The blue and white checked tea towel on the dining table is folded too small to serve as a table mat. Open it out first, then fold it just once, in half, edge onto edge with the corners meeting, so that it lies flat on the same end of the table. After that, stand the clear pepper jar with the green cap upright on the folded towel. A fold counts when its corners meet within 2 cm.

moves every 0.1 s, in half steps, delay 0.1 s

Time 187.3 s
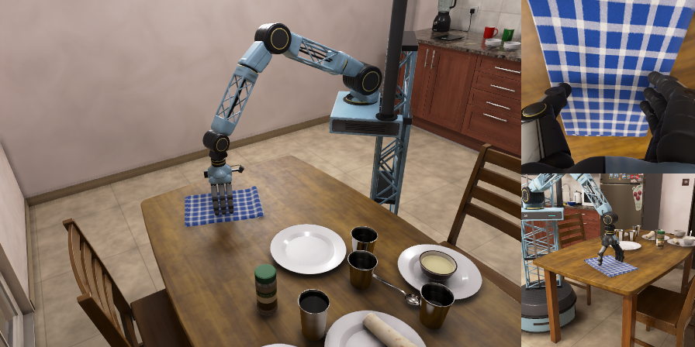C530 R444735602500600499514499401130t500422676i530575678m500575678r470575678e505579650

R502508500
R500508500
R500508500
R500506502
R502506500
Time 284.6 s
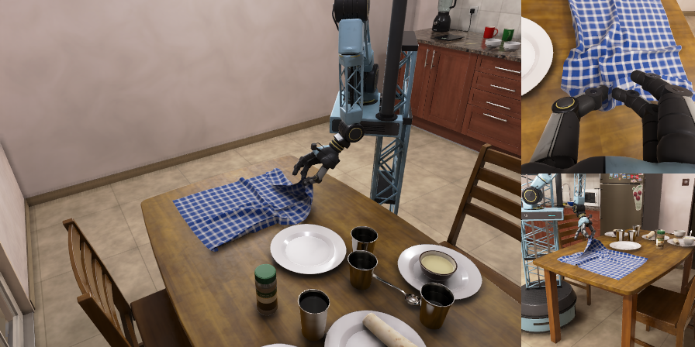C530 R538713603430571491472485595001t500491674i530546680m500515671r470624657e577550609

R589526527507504531500e597596396
R583536524499506531500
R576548520492510526500e568622406
R573556515491512520500m500492497e532624422
R565560512490514512500e494622438
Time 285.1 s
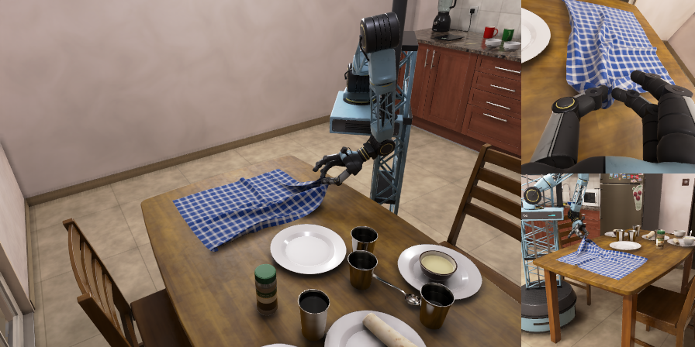C530 R558720609415552496482478596001t500491674i530546680m500515671r470624657e595576586

R556560507485514508500e492614449
R543556505479512509500e487612455
R535548503474508512500e502608461
R523534503475504510500
R510518500485502506500
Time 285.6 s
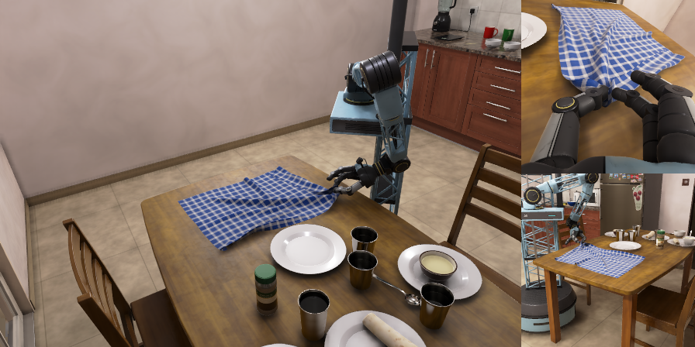C530 R570733611410542497493493600001t500491674i530546680m500516671r470624657e595602575

R502504502494500501500
hold
hold
R502500500
hold
